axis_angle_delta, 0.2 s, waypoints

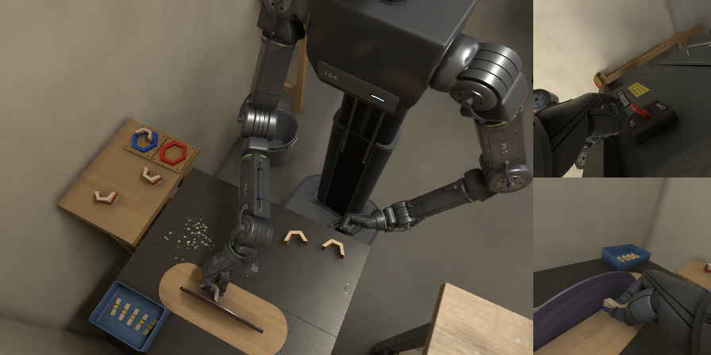R 611 -55 929, 42 28 -86, 62 -79 5, 0, tips 17 30 105, 14 46 106, 5 38 52, -8 36 47, -18 35 43. L 271 122 820, 96 -14 -26, 14 99 0, 0, tips 28 -65 79, 24 -92 102, 4 -33 53, -8 -31 49, -19 -31 46. Base. Camera 691 181 1878, -39 -30 -87, -58 81 -2

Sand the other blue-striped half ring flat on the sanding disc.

right position: 0.3 0.0 -0.2; rotation: -0.03 0.04 1.00 1.5; thumb: 0.0 1.6 -0.6; index: 0.2 -1.5 -0.6; middle: 0.0 0.0 0.0; ring: 0.0 0.0 0.0; little: 0.0 0.0 0.0
left position: 0.0 0.0 0.0; rotation: 0.90 0.45 0.01 0.1; thumb: 0.0 -0.1 0.0; index: 0.0 0.0 0.0; middle: 0.0 0.0 0.0; ring: 0.0 -0.1 0.0; little: 0.1 0.1 0.0
base: 0.0 0.0 0.0
